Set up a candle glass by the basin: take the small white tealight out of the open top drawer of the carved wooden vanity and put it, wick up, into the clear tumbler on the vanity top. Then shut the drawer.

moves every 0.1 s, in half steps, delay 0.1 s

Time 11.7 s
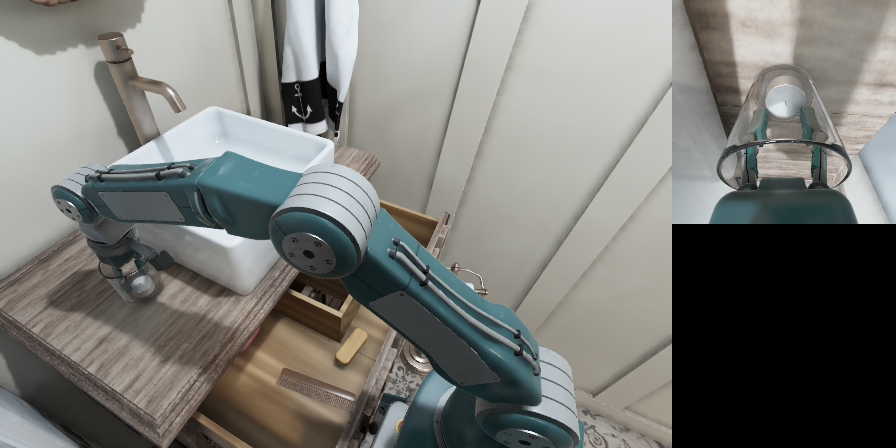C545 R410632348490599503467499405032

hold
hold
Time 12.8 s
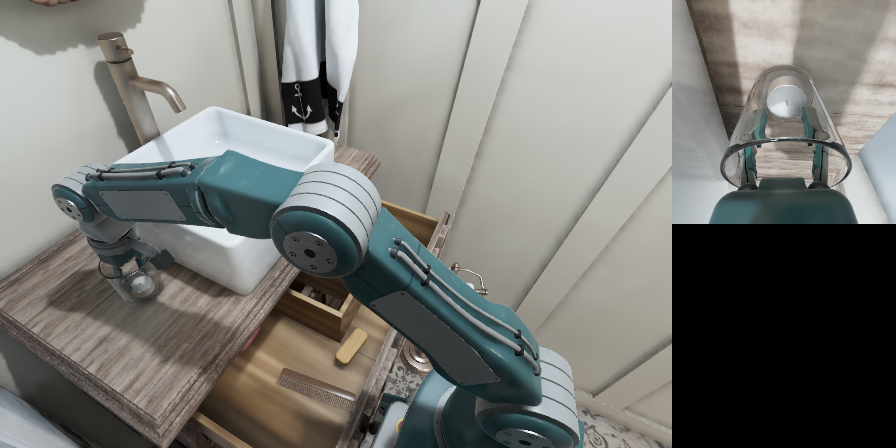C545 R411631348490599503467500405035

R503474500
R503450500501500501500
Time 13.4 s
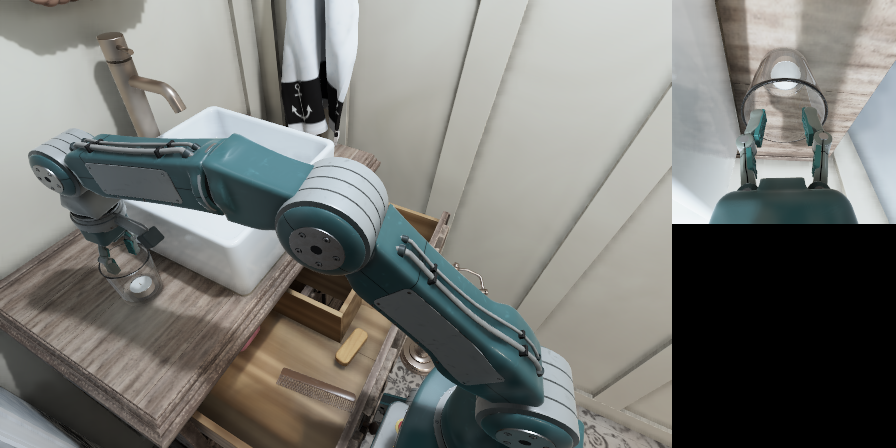C545 R411616347490599503467500405032

R570460464494506503500
R591476453490508505497
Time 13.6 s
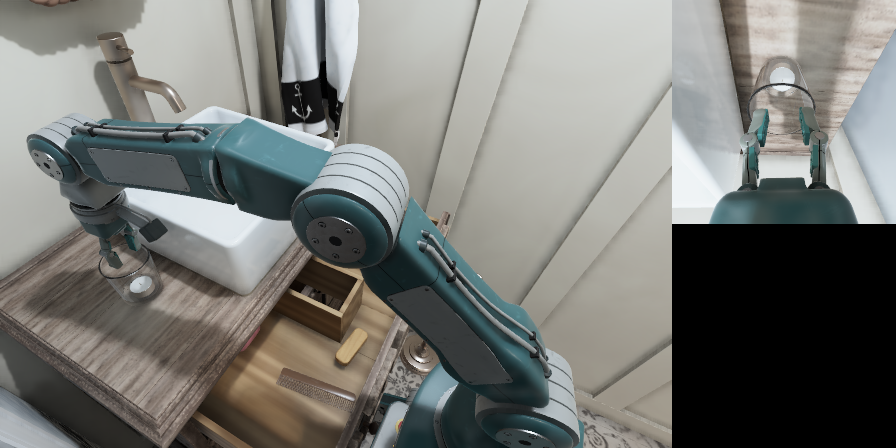C545 R417611344489599502466498406029

R600488449489510506500
R603494452489512506496
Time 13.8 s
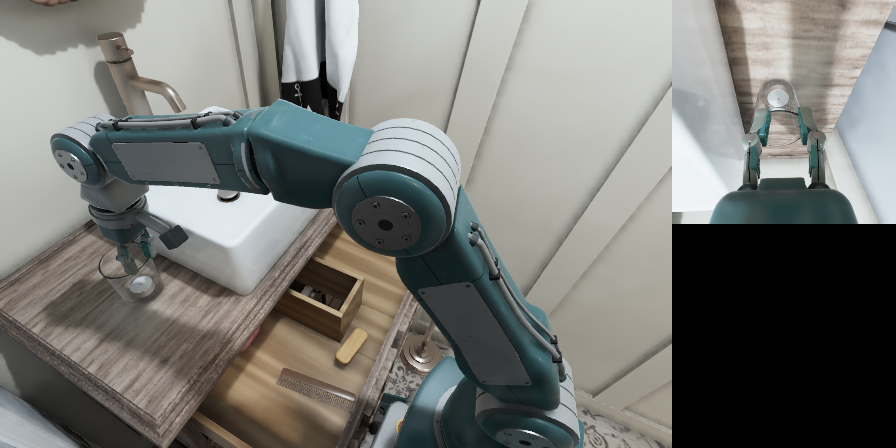C545 R427609339487599498463493407026

R605500459489512506500
R608506467486512506497
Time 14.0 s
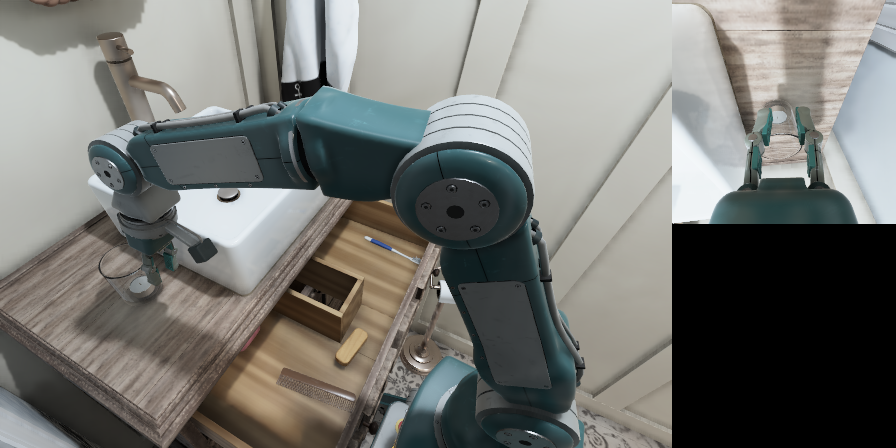C545 R438609333484599495459489410022

R610512477485510508500
R610518488485510508497
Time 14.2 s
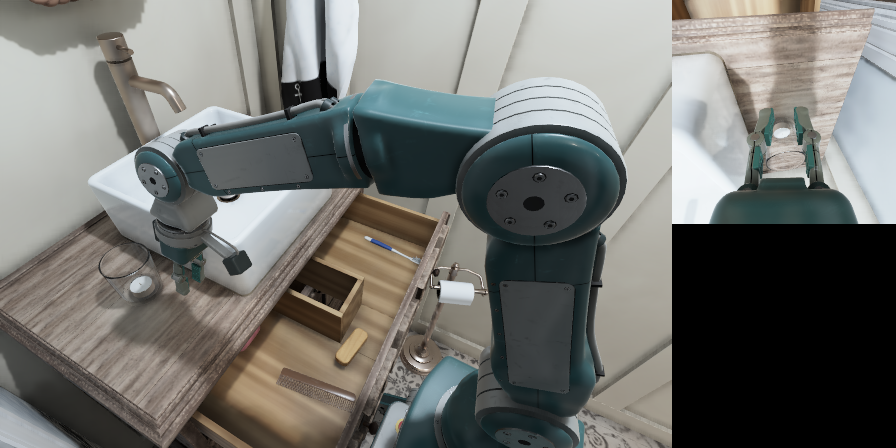C545 R450611330481598491455483412019

R608522500485510508500
R606526510486510506497
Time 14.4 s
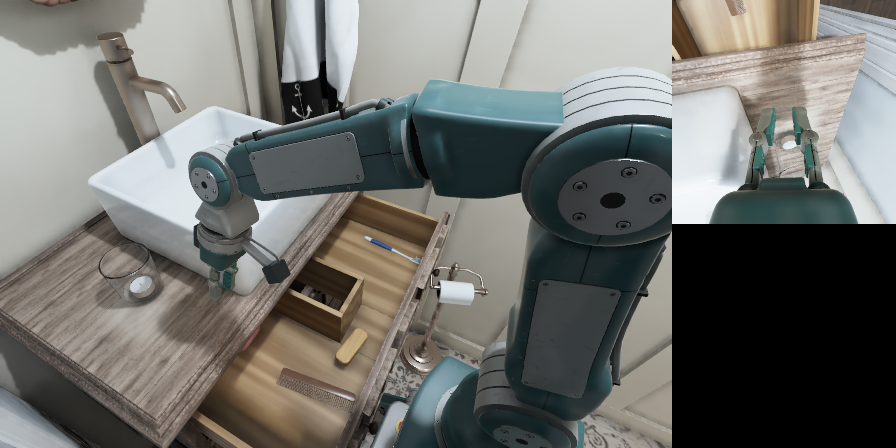C545 R461613329477596486453477415016

R605528519486510506500
R604530527487510507497
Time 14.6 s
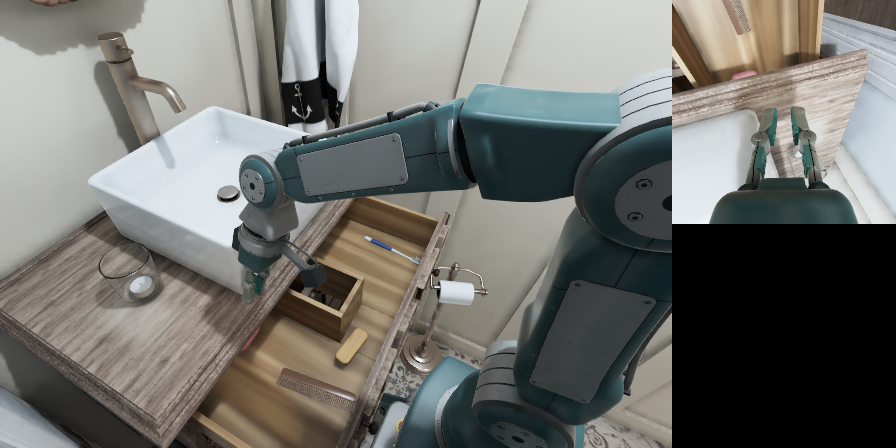C545 R470616330475595483451472417013

R603532531487510507500
R600532534489510506500
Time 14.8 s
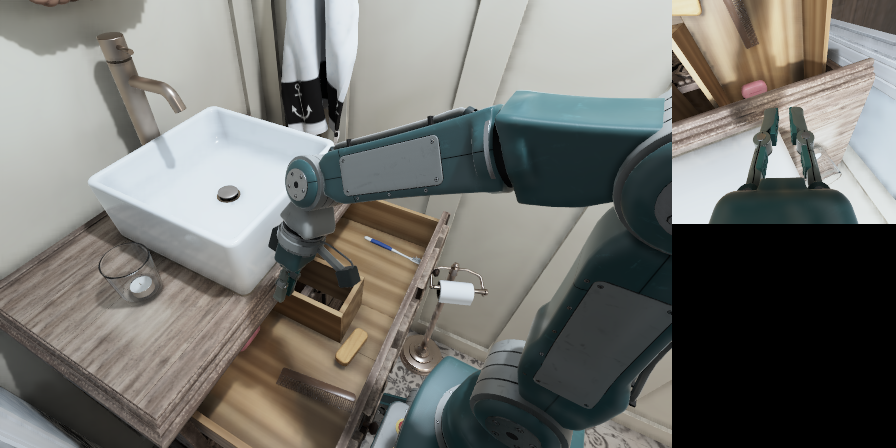C545 R484620333470593479448465422010

R597532537489510506500
R596534538487510507496
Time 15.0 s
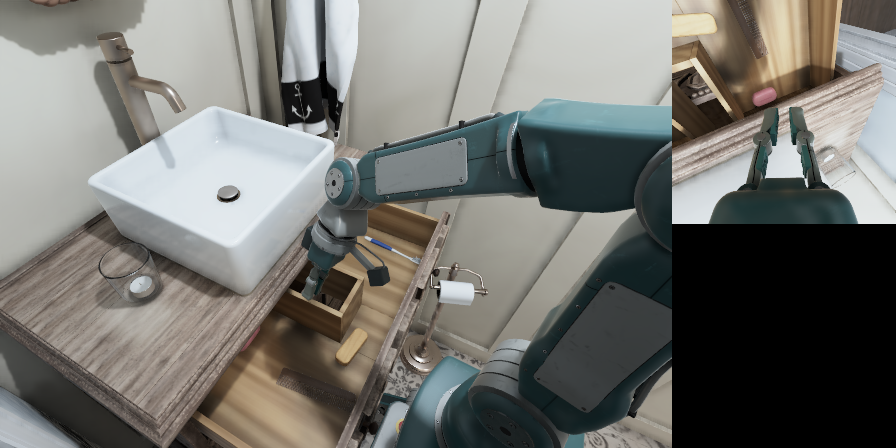C545 R495624337467591476446461425010

R596536538489510509500
R594536537490512507495
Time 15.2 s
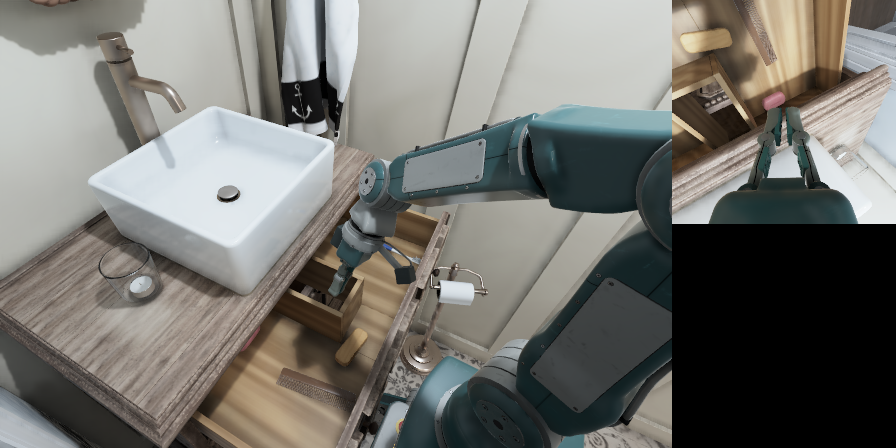C545 R505628341463589473445455430002

R594538537490512507500
R594540537492512509500
